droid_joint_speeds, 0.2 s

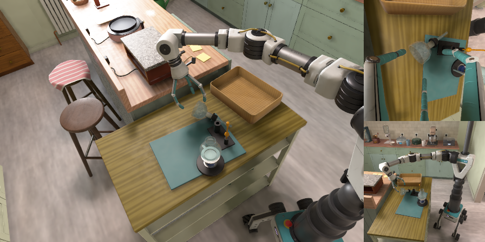R joints 86 64 -81 46 -86 109 79, 502 -547 131, -29 24 -93, 12 97 21, 114, tips 0 -64 200, 54 32 200, -55 32 200. Torso joints 335. Base. Camera 566 226 955, 0 -62 -78, -99 11 -9

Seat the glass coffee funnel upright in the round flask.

[0.02, -0.18, -0.04, -0.46, -0.07, 0.08, -0.27, 0.35, 0.000, 0.000, 0.000, 0.000, 0.000, 0.000, 0.000, 0.000, 0.000, 0.000, 0.000, 0.000, 0.00]
